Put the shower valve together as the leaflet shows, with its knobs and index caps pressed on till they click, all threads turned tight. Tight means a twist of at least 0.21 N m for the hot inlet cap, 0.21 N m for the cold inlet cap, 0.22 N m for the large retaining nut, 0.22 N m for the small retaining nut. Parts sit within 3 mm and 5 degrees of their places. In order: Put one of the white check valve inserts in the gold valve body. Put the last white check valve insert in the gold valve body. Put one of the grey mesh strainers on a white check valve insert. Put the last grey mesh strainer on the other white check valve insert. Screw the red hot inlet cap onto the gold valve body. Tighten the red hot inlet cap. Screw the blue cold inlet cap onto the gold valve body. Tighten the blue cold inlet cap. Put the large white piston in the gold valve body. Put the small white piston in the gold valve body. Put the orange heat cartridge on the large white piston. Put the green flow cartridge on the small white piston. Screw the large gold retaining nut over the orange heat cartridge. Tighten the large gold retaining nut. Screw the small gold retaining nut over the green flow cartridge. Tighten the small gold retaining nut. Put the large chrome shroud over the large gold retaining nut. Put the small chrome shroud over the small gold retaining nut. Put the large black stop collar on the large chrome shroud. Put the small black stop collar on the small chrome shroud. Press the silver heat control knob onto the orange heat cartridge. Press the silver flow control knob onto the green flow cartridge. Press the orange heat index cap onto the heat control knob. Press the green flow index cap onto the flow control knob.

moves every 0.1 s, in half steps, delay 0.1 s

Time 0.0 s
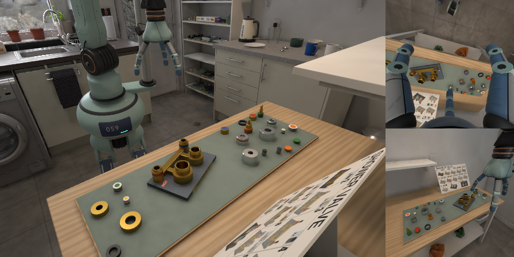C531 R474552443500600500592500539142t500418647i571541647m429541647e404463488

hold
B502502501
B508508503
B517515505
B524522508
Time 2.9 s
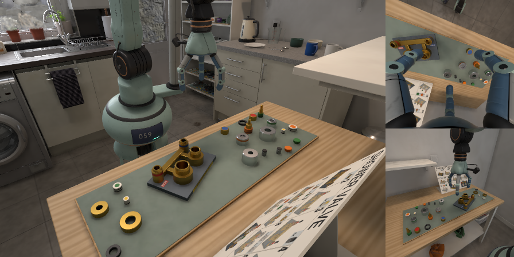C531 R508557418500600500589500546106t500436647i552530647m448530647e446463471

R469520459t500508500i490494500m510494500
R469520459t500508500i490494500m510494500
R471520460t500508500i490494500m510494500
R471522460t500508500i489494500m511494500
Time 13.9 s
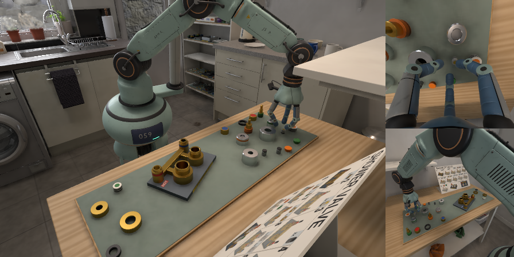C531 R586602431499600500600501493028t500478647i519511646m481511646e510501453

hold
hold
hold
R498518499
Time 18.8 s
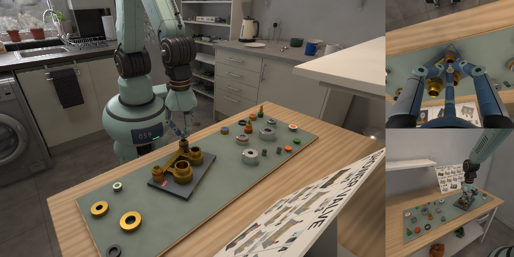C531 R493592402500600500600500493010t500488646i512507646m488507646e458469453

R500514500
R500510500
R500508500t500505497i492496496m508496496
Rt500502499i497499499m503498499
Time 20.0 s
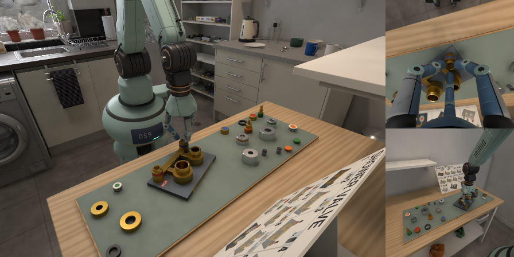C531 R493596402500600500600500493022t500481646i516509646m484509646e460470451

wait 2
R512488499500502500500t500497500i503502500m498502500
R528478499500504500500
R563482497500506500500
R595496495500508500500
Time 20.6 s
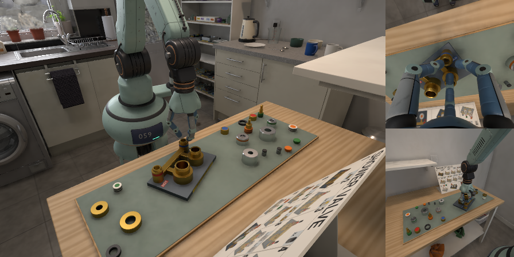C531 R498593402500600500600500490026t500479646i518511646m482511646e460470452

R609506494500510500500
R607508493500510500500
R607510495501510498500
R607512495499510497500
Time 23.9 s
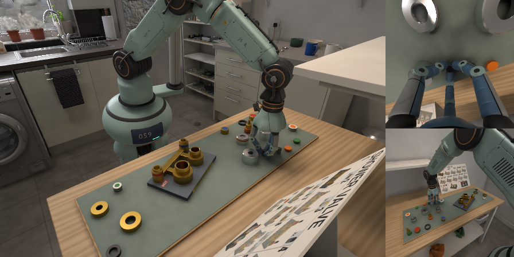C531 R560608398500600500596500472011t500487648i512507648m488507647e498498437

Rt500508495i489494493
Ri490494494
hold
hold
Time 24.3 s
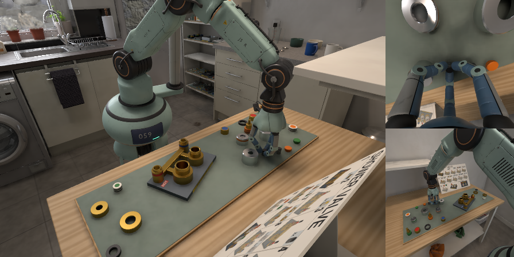C531 R560608398500600500596500472010t500487646i511506646m489506646e498498437

R500476500
R496452498
R477440492
R452442484
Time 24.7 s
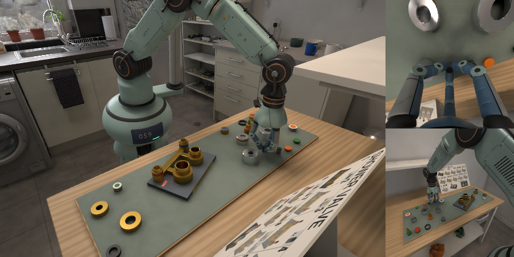C531 R560603398500600500596500472010t500487646i511506646m489506646e497495438

R428458474
R412478470
R405486466
R405486466
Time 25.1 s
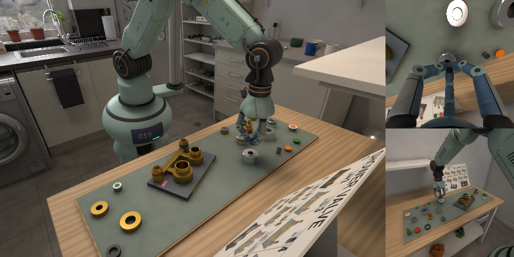C531 R545594393501600500596499472010t500487646i511506646m489506646e486487439

R407486467
R405486466
R404486468
R406486469
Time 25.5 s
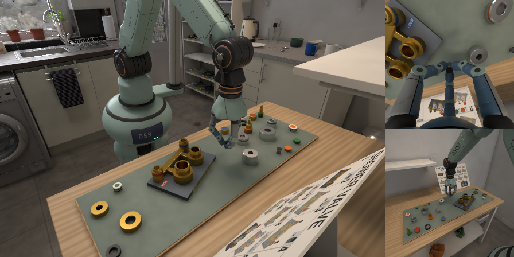C531 R524591386501600500596499472010t500487646i511506646m489506646e475480439

R407490467
R407494467
R407496467
R405498466
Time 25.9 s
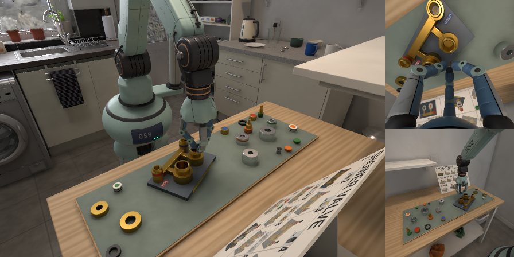C531 R503589378501600500596499472010t500487646i511506646m489506646e465477440

R405504466
R408510468
R429514476
R452512484
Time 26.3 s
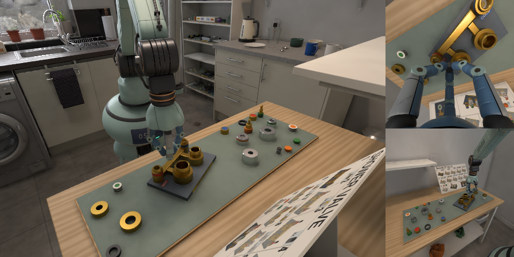C531 R482589371501600500596499472010t500487646i511506646m489506646e458476438

R476508490
R493502496
hold
hold
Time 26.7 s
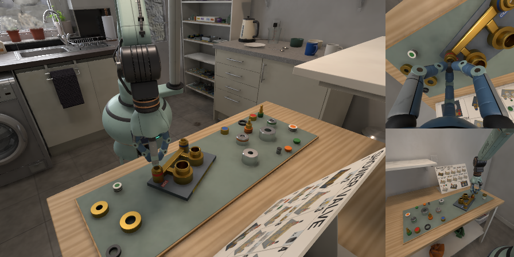C531 R475591369500600500596500472010t500487646i511506646m489506646e457477436

R504504502
R506506501
R504508500
R500512500
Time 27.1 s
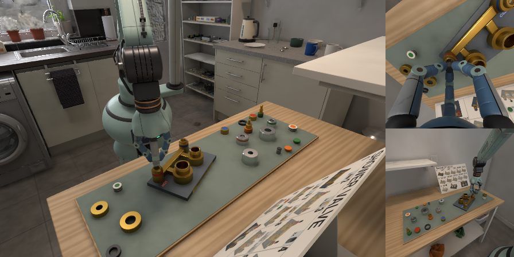C531 R476592369500600500596500472010t500487646i511506646m489506646e457477436

R500514500
R500514500t500507497i490495495m511495494
R500512500
R500510500t500506498i492496497m508496496
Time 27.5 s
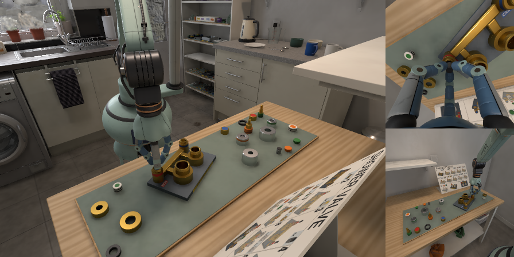C531 R476595369500600500596500472010t500487646i511506646m489506646e458478434

R500508500t500502499i497499499m503499499
Rt500499500i501500500m499500500
Rt500497499i503501499m497501500
Rt500496500i504502500m496502500
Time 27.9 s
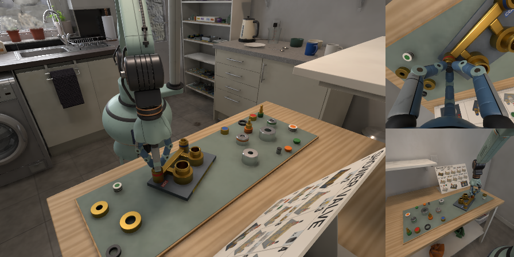C531 R476596369500600500596500472011t500486646i512507647m488507646e458478433

Ri503502500
Ri503502500m497502500
Rt500498500
Ri502501500
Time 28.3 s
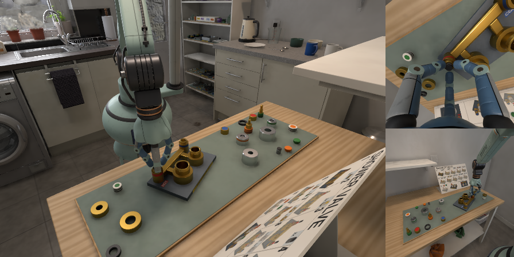C531 R476596369500600500596500472020t500482646i516509646m484508646e458478434

Rm499501500
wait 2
R504480502t500497500i502502500m498502500
R513464505
R550472517500494500500
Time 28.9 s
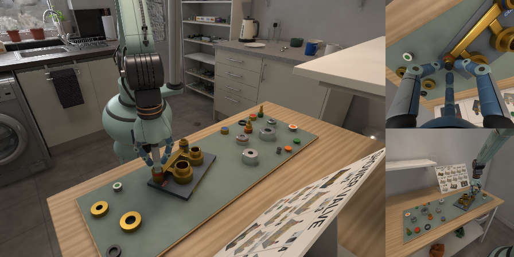C531 R477595369500600500596500472023t500480646i517510646m483510646e458478434

R589492528500490500500
R604502534500490500500
R604504534501490498500
R601504535499490497500
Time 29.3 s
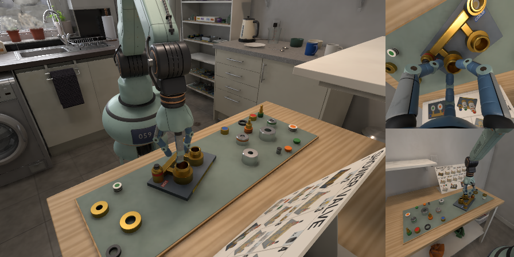C531 R493591374499600499597500477028t500478646i519511646m481511646e463477438

R600504534499488497500
R601508535499488497500
R604512534501490498500
R604516534501490498500
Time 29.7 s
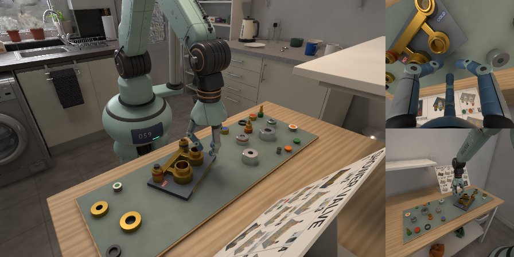C531 R515592382500600499599499485028t500478646i519511646m481511646e471479439

R601516532499488497500
R598514533499488497500
R600516534498490499500
R601518535498490499500
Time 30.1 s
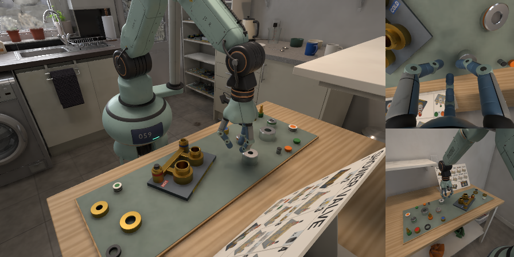C531 R538595389501600499600499494028t500478646i519511646m481511646e483485438

R601518535499490497500
R601518532499490497500
R594520531501490498500
R576520526501492498500
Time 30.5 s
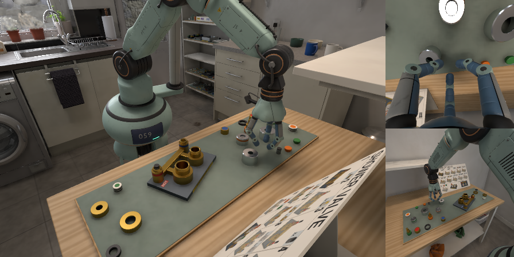C531 R560599397501600498600499501028t500478646i519511646m481511646e496494439

R553516519499494497500
R525508508
R506502501
R500500500500500500500
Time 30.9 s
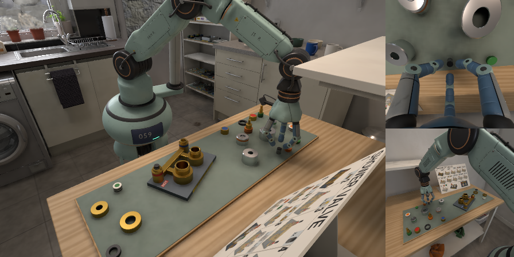C531 R572603401502600498600498506028t500478646i519511646m481511646e503501440

hold
hold
R499506497
R500514496
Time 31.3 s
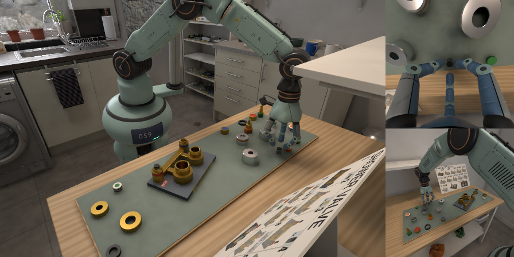C531 R573603401502600498600499506028t500478646i519511646m481511646e503501440

R502520496504500502500
R501522498505500503500
R500520500
R500512500
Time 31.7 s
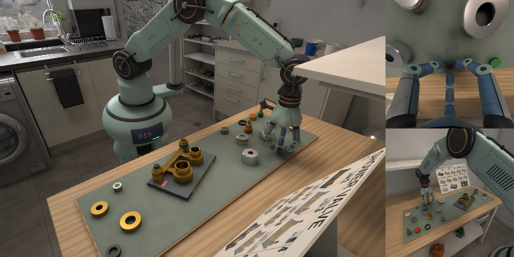C531 R573607401500600500600500506028t500478646i519511646m481511646e505504439

hold
hold
Rt500504500i496498500m503498500
hold
Ri496498500m503498500
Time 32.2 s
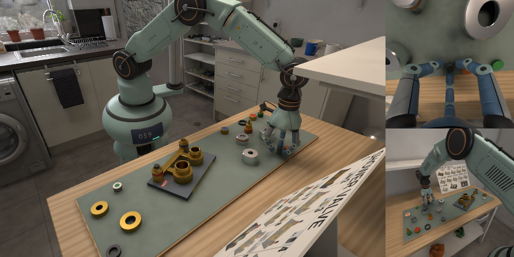C531 R573608401500600500600500506027t500478646i518511646m482511646e505505438

Rt500504500i496497500m504498500
Ri496497500m503498500
Rt500504500i496497500m504498500
Rt500504500i496497500m504498500
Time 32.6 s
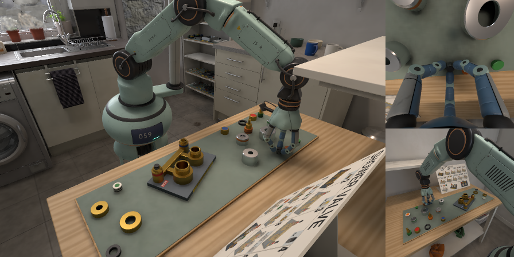C531 R573608401500600500600500506016t500483646i514508647m486509646e505505438

Rt500504500i496498500m504498500
Rt500500499i498499499m501499499
R500502500t500503498i494497496m505496497
Rt500506496i490494493m509494494
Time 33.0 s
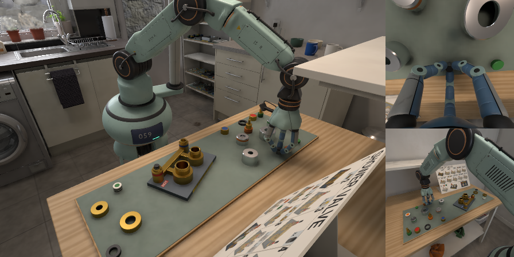C531 R573608401500600500600500506012t500486647i511506647m488508647e505505438

Rt500508496i490494494m511494494
Ri491495495
hold
hold
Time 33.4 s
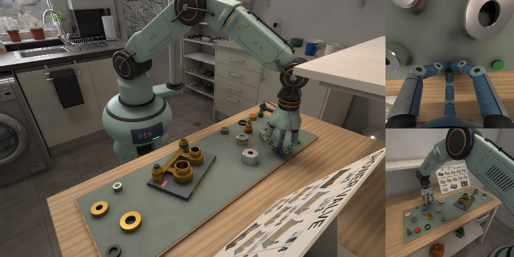C531 R573608401500600500600500506010t500486646i510506645m488507646e505505438

R500480500498500499500
R493462501496500498500
R456458502498500499500
R419462500504500502500
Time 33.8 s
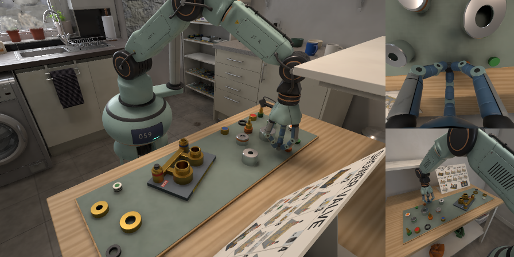C531 R571603401501600499600499506010t500486645i510506645m488507646e504502439

R405462500
R407468501
R406476503
R404484502
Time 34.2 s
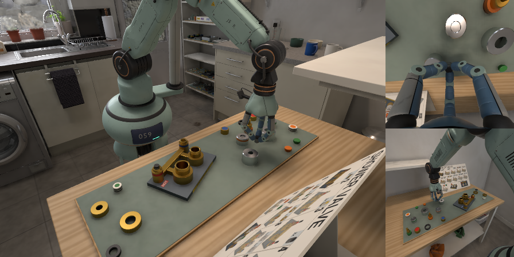C531 R550596401501600500600499506010t500486645i510506645m488507646e490488441

R404488502
R402490501
R402490501
R403490504i492495496
